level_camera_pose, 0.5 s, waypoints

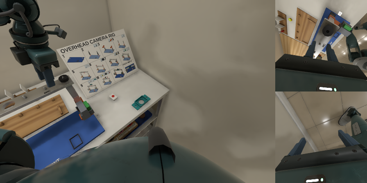R 367 898 -24, 1 100 0, -84 1 -54, 110. L -301 252 275, -27 96 -8, 80 17 -58, 36. Base. Head 9 49. Camera 1327, 0 75 66, 100 0 0
R592724244501600500416501446110 L425563319473596492580517442036 B500500500 E500500

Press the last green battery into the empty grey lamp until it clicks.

R592724244501600500416501447110 L401568342484598515590520462036
